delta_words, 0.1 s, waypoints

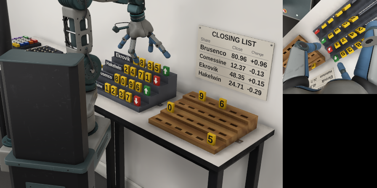R 13 572 1669, 15 98 14, 58 -20 79, 80, tips 0 -49 158, 124 0 138, 0 50 157, -124 0 138. Base. Camera 764, 0 41 91, 100 -1 0

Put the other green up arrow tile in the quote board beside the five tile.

R left 79 up 9 near 50 tipaway 3 ccw 6 tipright 6 close 1t500500500i500500500m500500501 B500500500
